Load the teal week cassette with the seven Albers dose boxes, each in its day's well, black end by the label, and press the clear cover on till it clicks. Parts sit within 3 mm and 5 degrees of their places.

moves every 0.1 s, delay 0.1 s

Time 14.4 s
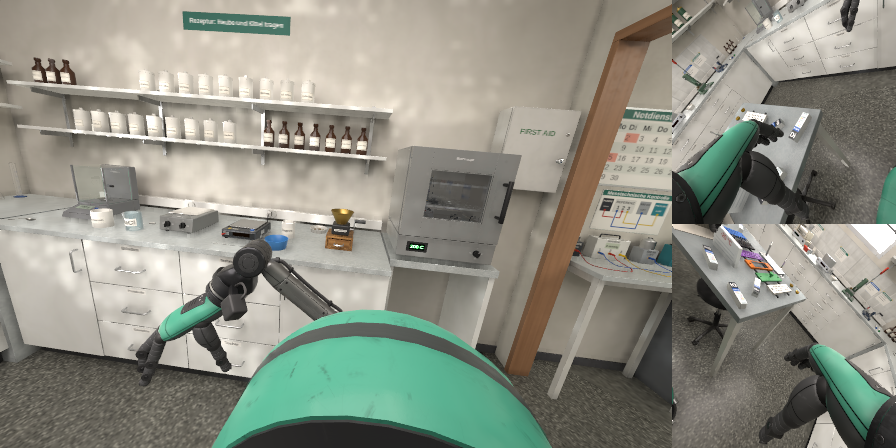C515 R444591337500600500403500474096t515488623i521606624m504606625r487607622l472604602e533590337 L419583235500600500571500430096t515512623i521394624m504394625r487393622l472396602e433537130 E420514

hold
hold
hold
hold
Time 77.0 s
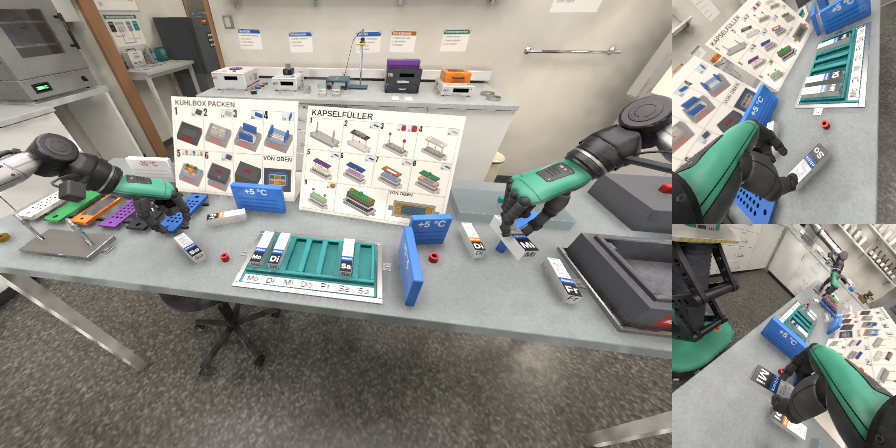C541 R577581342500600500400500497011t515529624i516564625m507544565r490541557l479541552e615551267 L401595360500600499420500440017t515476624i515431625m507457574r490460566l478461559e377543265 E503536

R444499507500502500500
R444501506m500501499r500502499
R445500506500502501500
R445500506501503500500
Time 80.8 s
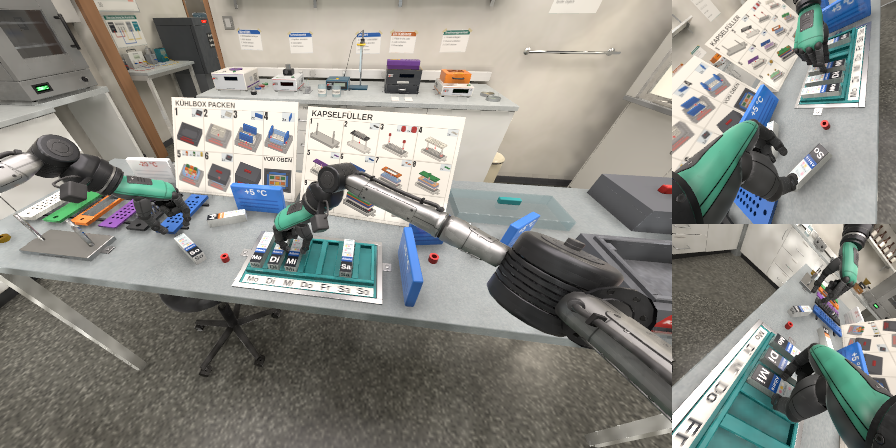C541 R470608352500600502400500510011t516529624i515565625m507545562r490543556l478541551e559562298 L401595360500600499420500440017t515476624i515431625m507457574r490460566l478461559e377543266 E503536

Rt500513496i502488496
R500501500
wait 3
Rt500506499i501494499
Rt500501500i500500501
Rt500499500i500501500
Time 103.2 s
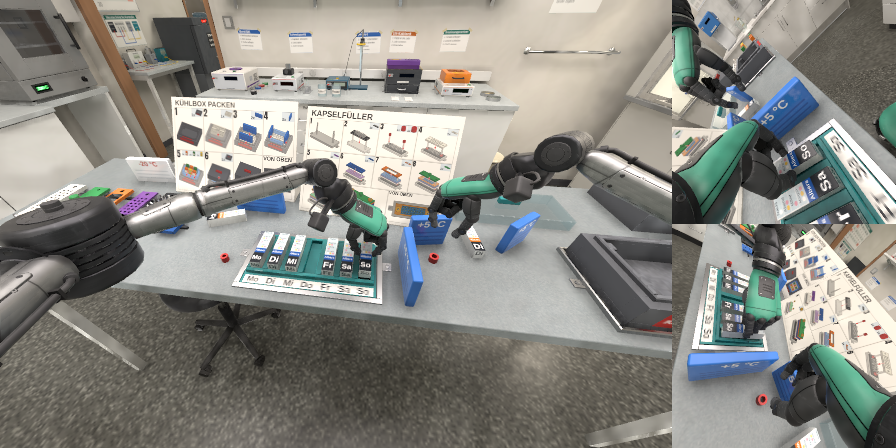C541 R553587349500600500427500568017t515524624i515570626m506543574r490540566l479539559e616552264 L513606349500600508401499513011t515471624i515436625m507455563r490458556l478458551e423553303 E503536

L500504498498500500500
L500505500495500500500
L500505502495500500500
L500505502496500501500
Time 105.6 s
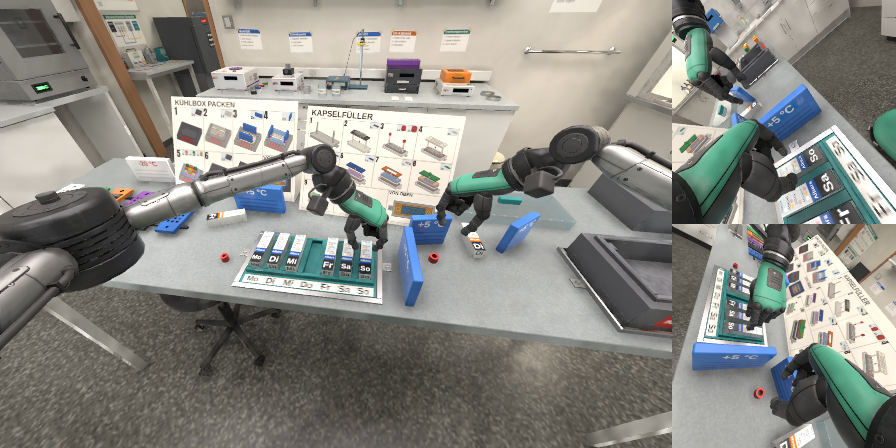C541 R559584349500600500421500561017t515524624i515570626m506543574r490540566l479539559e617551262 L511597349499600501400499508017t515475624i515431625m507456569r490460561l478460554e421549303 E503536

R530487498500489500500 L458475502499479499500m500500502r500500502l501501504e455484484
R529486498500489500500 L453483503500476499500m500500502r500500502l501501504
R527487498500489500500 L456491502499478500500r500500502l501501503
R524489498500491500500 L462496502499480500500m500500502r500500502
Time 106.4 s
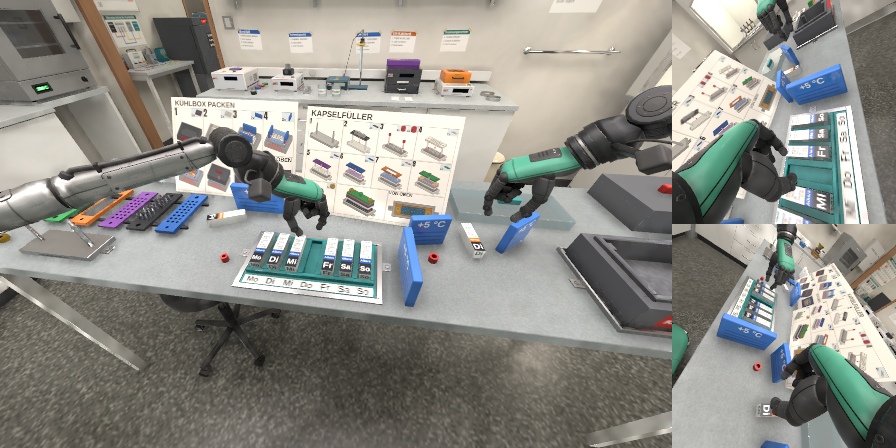C541 R577577348499600501409499541017t515524624i515570626m506543574r490540566l479539559e618548261 L478588351501600501413501451017t515475624i515431625m506456573r490460566l479461559e392542287 E503536

L465497502499482501500e481492481
R500500500 L470497502500485501500m500500501
L477498502500488500500
L485498501499492500500
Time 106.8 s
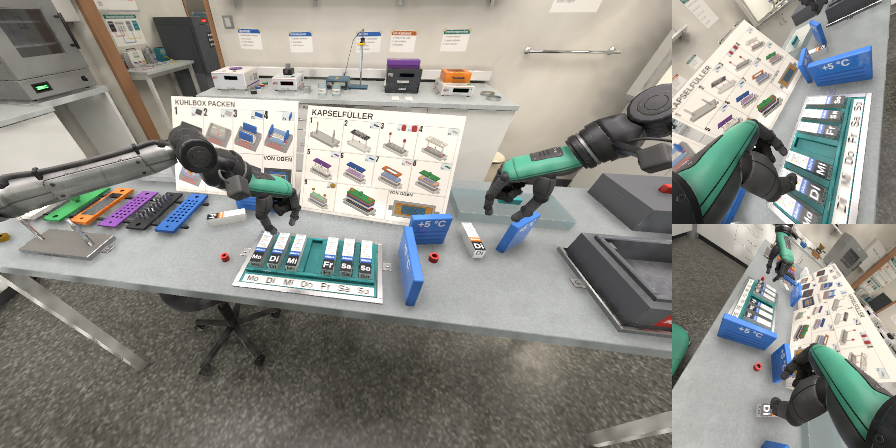C541 R577576348500600501409499541017t515524624i515570626m506543574r490540566l479539559e618548262 L465587352501600500426501433017t515475624i515431625m507456574r490460566l479461559e385540279 E503536

hold
hold
hold
L500500500 B500501500
B500504498
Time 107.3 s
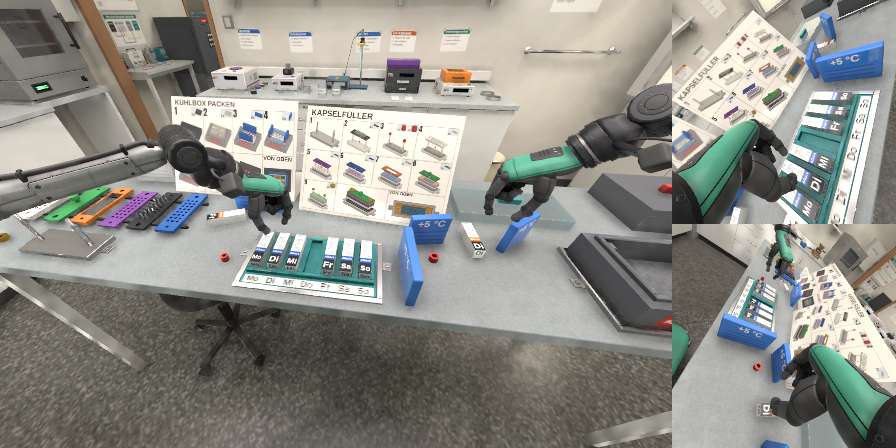C541 R577576348500600501409499541017t515524624i515570626m506543574r490540566l479539559e618548262 L464587352500600500428500431017t515475624i515431625m507456574r490460566l479461559e384540278 E503536

B500510496
B500516494
B501521493
B501525491
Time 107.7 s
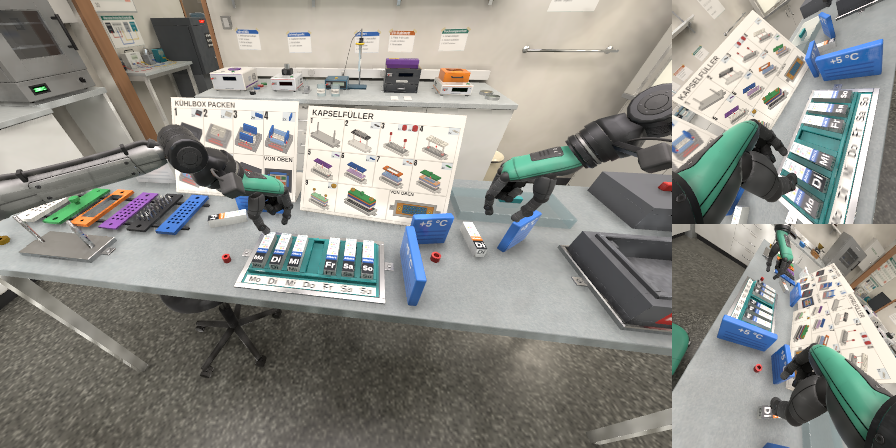C541 R577576348499600501409499541017t515524624i515570626m506543574r490540566l479539559e616548261 L463586352500600500428500431017t515475624i515431625m507456574r490460566l479461559e383540279 E503536

B501530489
B501535487
B501540485
B502544484
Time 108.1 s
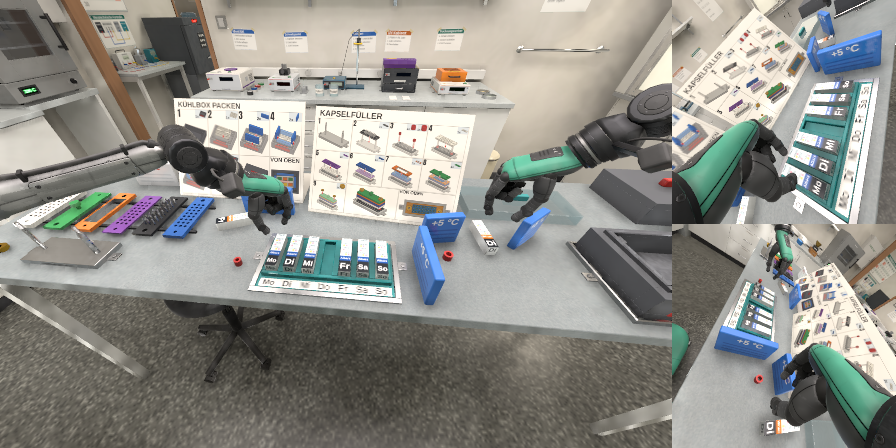C541 R577577348499600501409499541017t515524624i515570626m506543574r490540566l479539559e617548262 L463587352500600500428500431017t515475624i515431625m507456574r490460566l479461559e384540278 E503536

B502548483
B502552481
B502556479
B503559478
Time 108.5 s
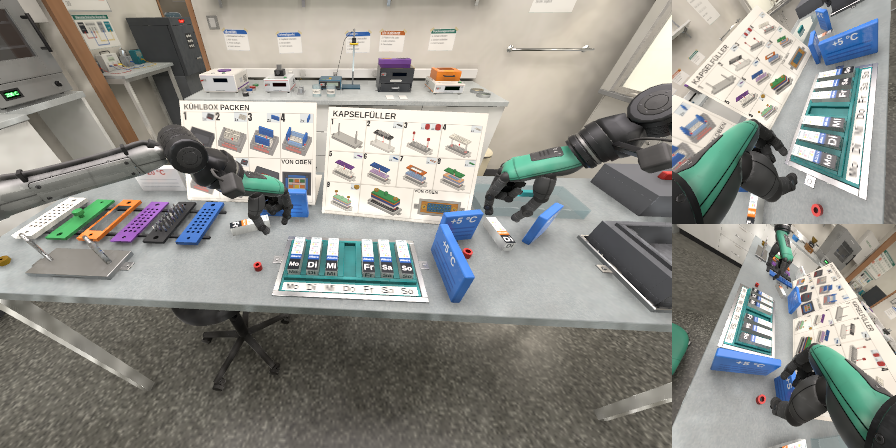C541 R577576348500600501409499541017t515524624i515570626m506543574r490540566l479539559e615548261 L463587352500600500428500431017t515475624i515431625m507456574r490460566l479461559e381540279 E503536

B502561478
B502563477
B503566476
B503567475
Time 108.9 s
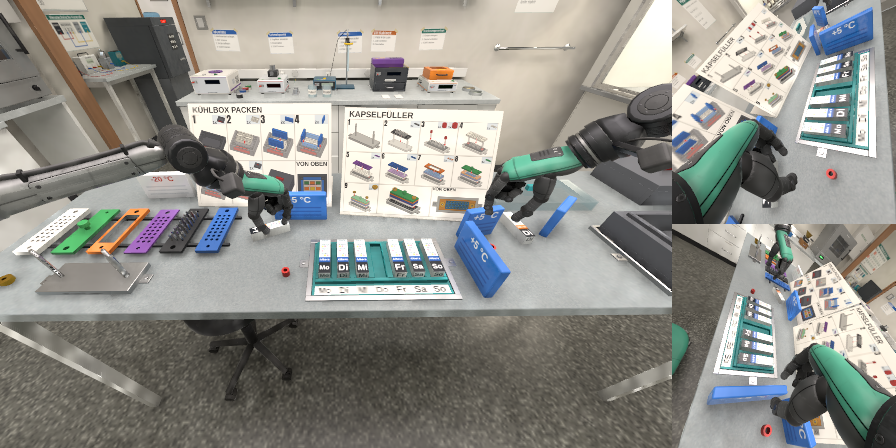C541 R577576348500600501409499541017t515524624i515570626m506543574r490540566l479539559e615548261 L464587352500600500428500431017t515475624i515431625m507456574r490460566l479461559e381540280 E503536

B503568475
B503569475
B503569475
B503569475
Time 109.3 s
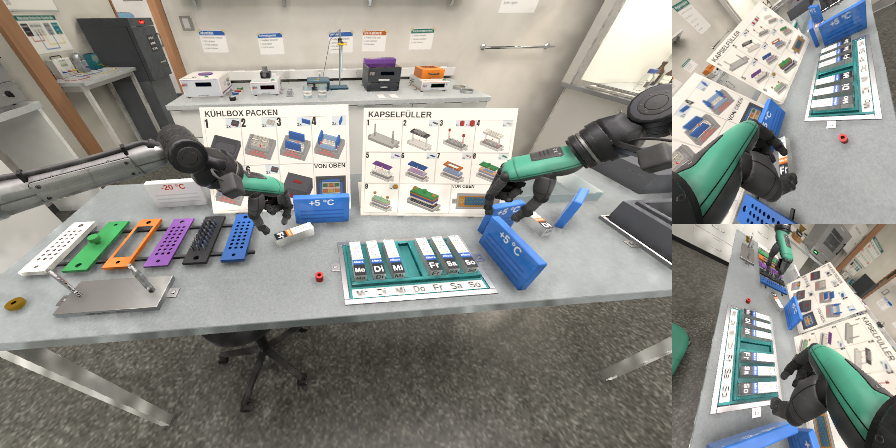C541 R577576348500600501409499541017t515524624i515570626m506543574r490540566l479539559e615548261 L464587352500600500428500431017t515475624i515431625m507456574r490460566l479461559e381540280 E503536

B503569475
B503568475
B503565476
B503564477
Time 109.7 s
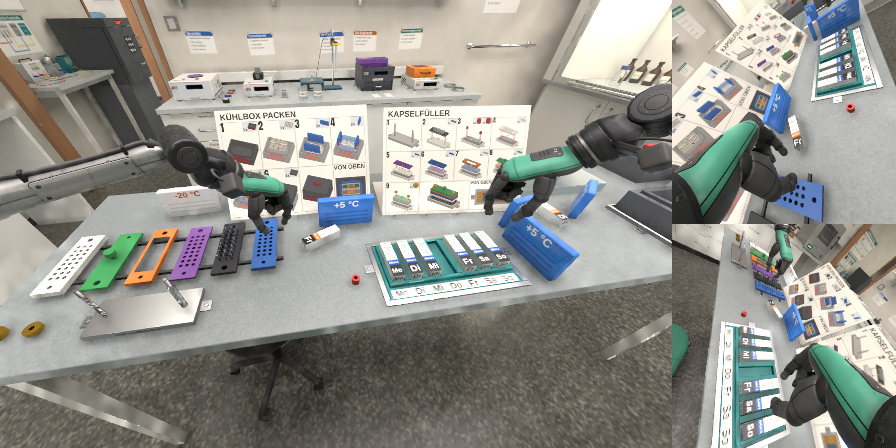C541 R578576348500600501409499541017t515524624i515570626m506543574r490540566l479539559e615548261 L464587352500600500428500431017t515475624i515431625m507456574r490460566l479461559e382540280 E503536

B502562477
B502560478
B502556479
B502553481
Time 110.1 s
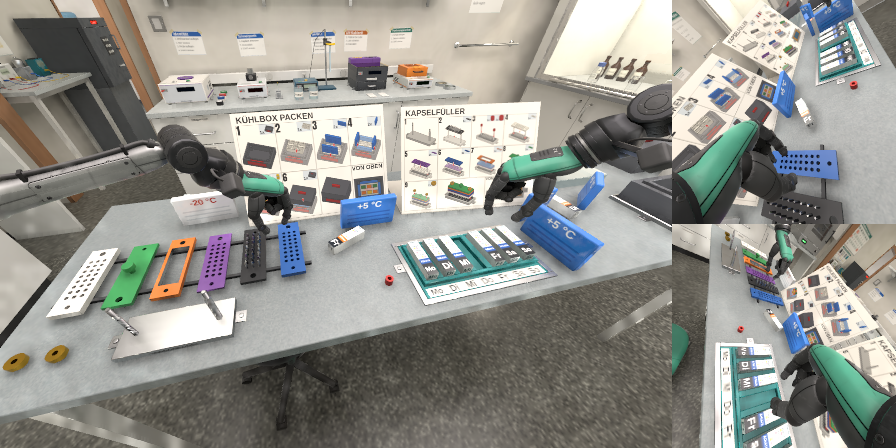C541 R577576348500600501409499541017t515524624i515570626m506543574r490540566l479539559e616548261 L464587352500600500428500431017t515475624i515431625m507456574r490460566l479461559e382540279 E503536

B502549482
B502546483
B502541485
B501537487
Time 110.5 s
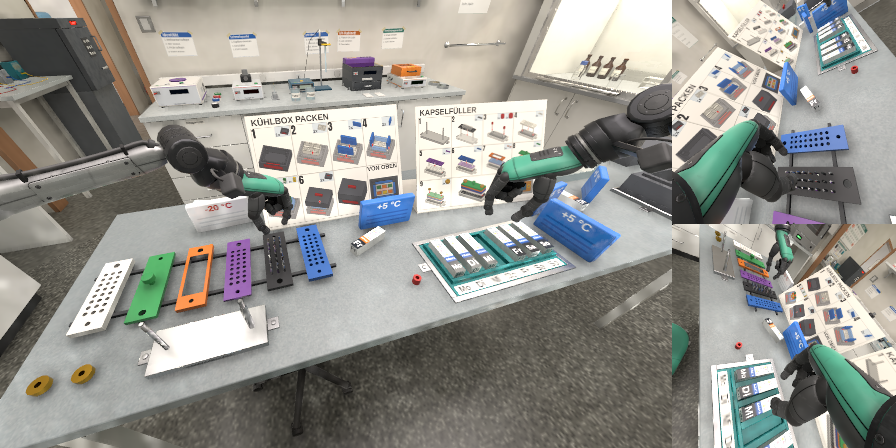C541 R577576348500600501409500541017t515524624i515570626m506543574r490540566l479539559e618548262 L464587352500600500428500431017t515475624i515431625m507456574r490460566l479461559e384540278 E503536

B501532488
B501528490
B501522492
B500517494
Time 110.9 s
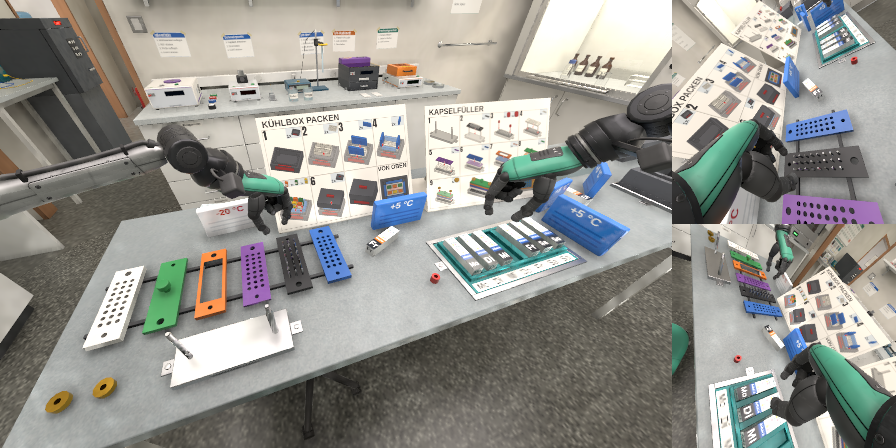C541 R578576348500600501409500541017t515524624i515570626m506543574r490540566l479539559e619548262 L464587352500600500428500431017t515475624i515431625m507456574r490460566l479461559e385540278 E503536

B500511496
B500506498
hold
hold
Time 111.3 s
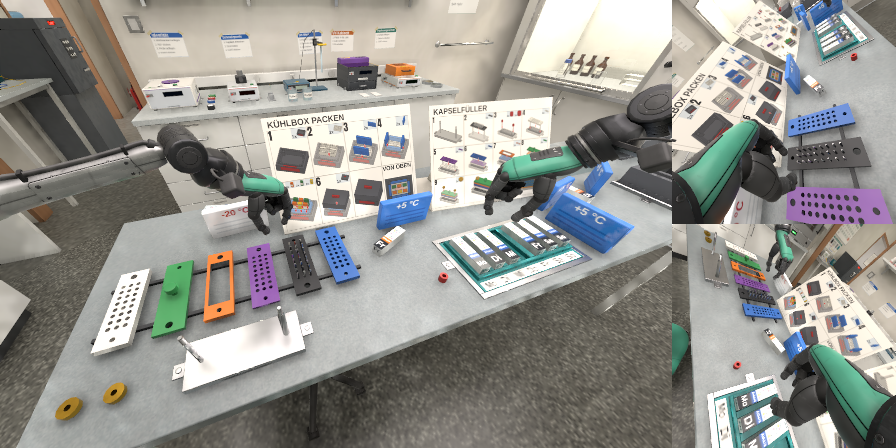C541 R578576348500600501409500541017t515524624i515570626m506543574r490540566l479539559e619548262 L464587352500600500428500431017t515475624i515431625m507456574r490460566l479461559e385540278 E503536

hold
hold
hold
L494496505500497500500t500506501i500494500
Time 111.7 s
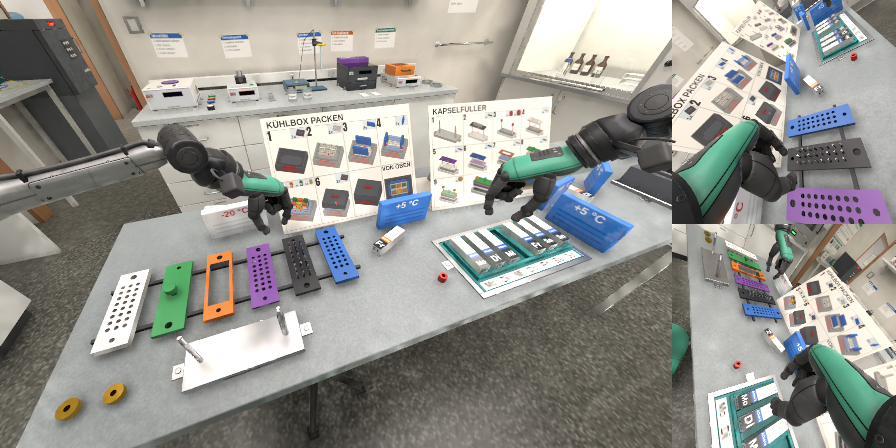C541 R577576348500600501409499541017t515524624i515570626m506543574r490540566l479539559e618548262 L464587352500600500428500431017t515475624i515431625m507456574r490460566l479461559e384540278 E503536

L487491511500494500500
L479488518500490500500
L473487524500486500500
L466488530500483500500
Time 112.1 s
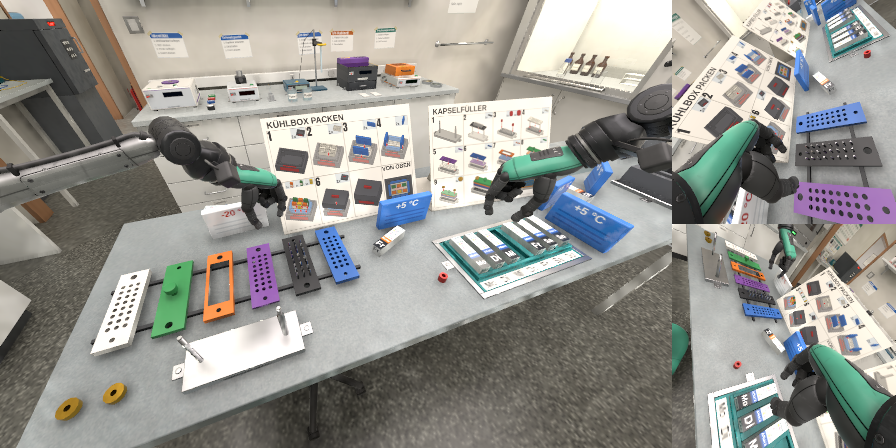C541 R577576348500600501409499541017t515524624i515570626m506543574r490540566l479539559e618548262 L457583357501600499436500423025t515481625i515425625m507456574r490460566l479461559e384539278 E503536

L461489535500481501500
L459492537500479501500
L458495538501479501500
L457498538501479501500e507495509
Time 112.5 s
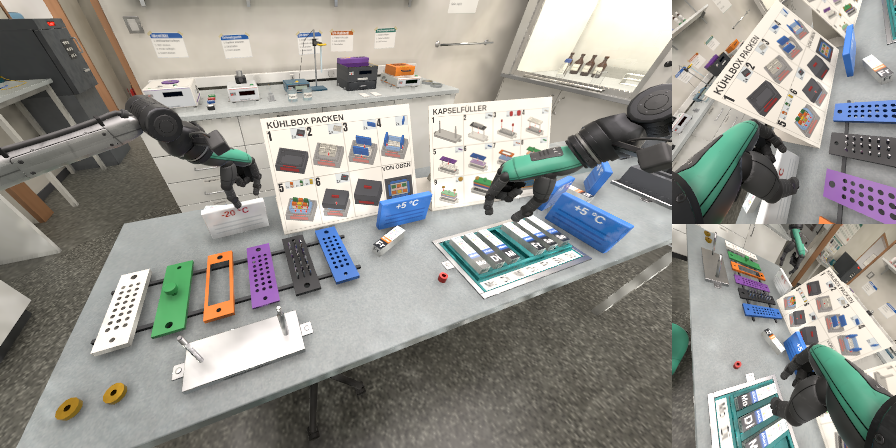C541 R577576348500600501409499541017t515524624i515570626m506543574r490540566l479539559e618548262 L443579369500600499456499410025t515481625i515425625m507456574r490460566l479461559e385538279 E503536

L457500538501478500500
L458503538501478500500
L459509537500479501500
L463522533500482501500
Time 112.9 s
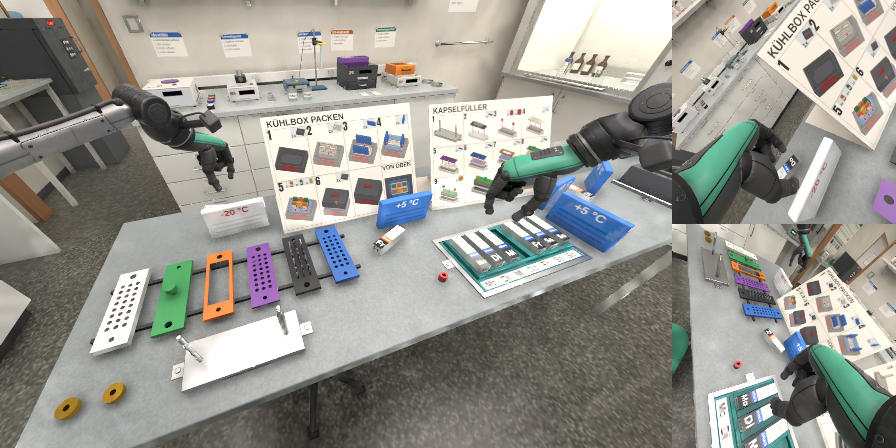C541 R577576348500600501409499541017t515524624i515570626m506543574r490540566l479539559e618548261 L425579385501600499486500401025t515481625i515425625m507456574r490460566l479461559e388537283 E503536

L470533527501485501500
L481539518501490501500
L490539509501494501500
L497533503e504509502
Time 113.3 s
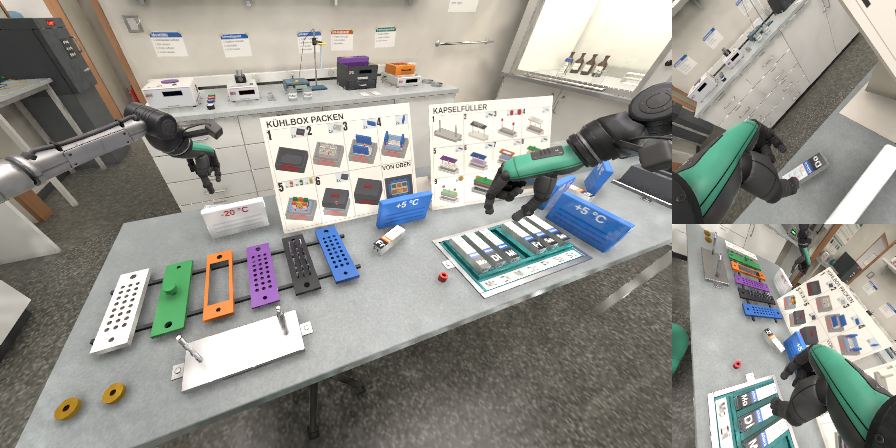C541 R577576348500600501409499541017t515524624i515570626m506543574r490540566l479539559e618548261 L412590396501600499508499400025t515481625i515425625m507456574r490460566l479461559e395541289 E503536

L500523500
L500511500
hold
hold
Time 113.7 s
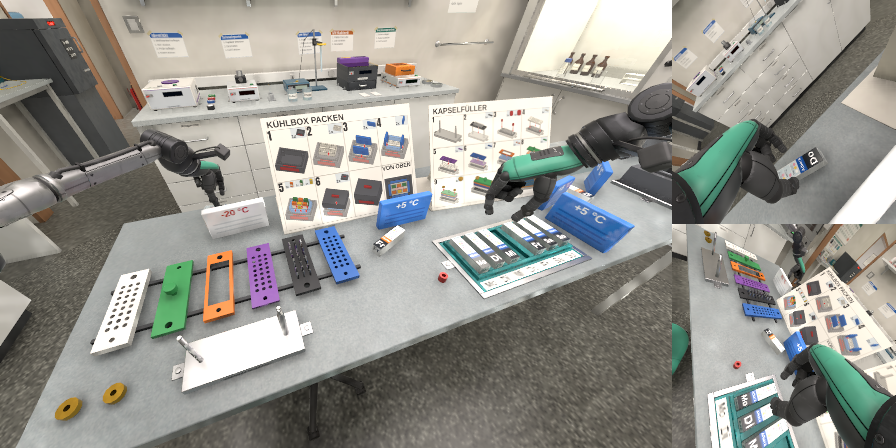C541 R577576348500600501409499541017t515524624i515570626m506543574r490540566l479539559e618548262 L411601397500600500510500401025t515481625i515425625m507456574r490460566l479461559e396544290 E503536

hold
hold
L499505499500501500500
L499510499
L499513500500501500500
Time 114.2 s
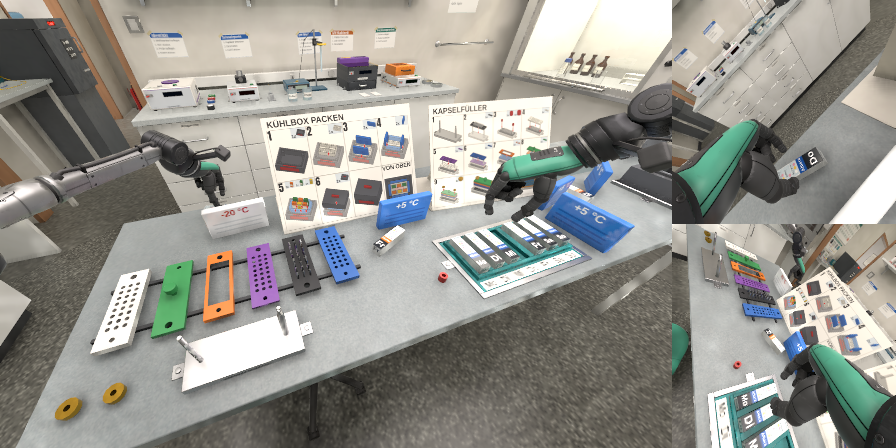C541 R577576348500600501409499541017t515524624i515570626m506543574r490540566l479539559e618548262 L411602397500600500509500400025t515481625i515425625m507456574r490460566l479461559e396544290 E503536

L500512501
L500512500
L500512499
L500507500
